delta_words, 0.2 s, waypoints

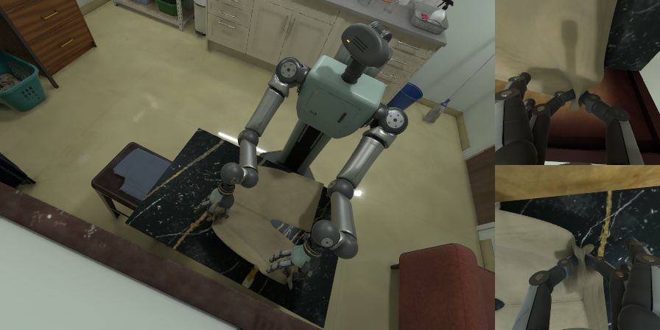R 6 887 271, -18 91 -38, -91 0 42, 1, tips 0 -6 143, 23 78 145, 0 13 144, -23 78 145. L 282 833 54, -21 88 -43, 91 1 -43, 0, tips 0 10 144, 23 -78 145, 0 -7 146, -23 -77 145. Base. Camera 1709, 13 85 50, 99 -15 0

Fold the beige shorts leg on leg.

R right 5 up 9 away 10 tipaway 1 close 1t500525484i500500500m500464478r500500500 L right 8 up 16 away 17 tipaway 0t500474485i500499500m500539471r500499500 B500501500
